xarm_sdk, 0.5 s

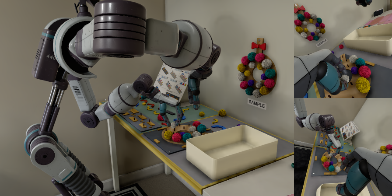R 440 -381 260, 0 0 -100, 50 86 0, 49, tips 21 23 153, 33 93 154, 9 93 154. L 477 -141 81, 6 -17 -98, -87 47 -14, 17, tips 22 -39 153, 34 -77 154, 9 -76 155. Base. Camera -213 -1272 620, 42 86 -29, 89 -45 -5
right.set_servo_cartesian([440.2, -380.8, 259.8, 180.0, -0.3, 149.8])
right.set_gripper_position(353)
right.move_thumb(21.3, 23.3, 152.8)
right.move_index(33.2, 93.1, 154.2)
right.move_middle(8.8, 93.1, 154.4)
left.set_servo_cartesian([477.3, -141.0, 80.7, -172.0, -6.9, -119.4])
left.set_gripper_position(123)
left.move_thumb(21.7, -38.8, 153.3)
left.move_index(33.8, -77.2, 154.2)
left.move_middle(8.6, -75.7, 155.1)
base.move(0.0, 0.0, 0.0)

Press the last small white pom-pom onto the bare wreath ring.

right.set_servo_cartesian([439.9, -380.6, 259.6, 179.9, -0.3, 149.8])
right.set_gripper_position(351)
right.move_thumb(21.8, 23.7, 152.8)
right.move_index(33.2, 92.4, 154.2)
right.move_middle(8.8, 92.3, 154.4)
left.set_servo_cartesian([471.8, -151.8, 61.8, -172.4, -7.5, -120.9])
left.set_gripper_position(27)
left.move_thumb(20.7, -45.8, 151.1)
left.move_index(33.5, -74.3, 153.3)
left.move_middle(8.8, -70.9, 152.8)
base.move(0.2, 0.1, 0.0)
